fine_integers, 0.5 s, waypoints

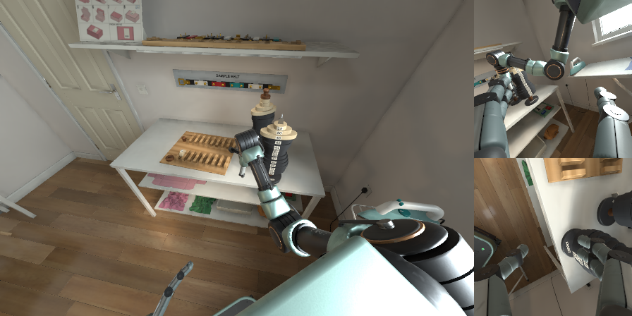R 585 -309 227, 30 -20 -93, 60 -72 35, 77, tips 0 -48 146, 12 46 147, -12 46 147. L 196 18 309, 15 -99 5, -90 -16 -40, 126, tips 0 75 145, 12 -74 147, -12 -74 147. Base. Head -26 43. Camera 126 -36 784, 66 -32 -68, -44 -90 0
58491,-30916,22697,26511,9843,3030,7719,0,-4798,14560,1152,4619,14660,-1151,4644,14673,19603,1799,30860,10844,-14102,16433,12610,0,7514,14544,1151,-7407,14654,-1152,-7407,14654,0,0,0,-4506,7522

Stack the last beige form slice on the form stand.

63864,-28912,15074,27151,9226,1842,7748,0,-4873,14549,1152,4653,14660,-1152,4678,14673,19618,1798,30856,10830,-14128,16437,12610,0,7515,14544,1152,-7409,14653,-1152,-7409,14653,7,2,0,-4500,7524
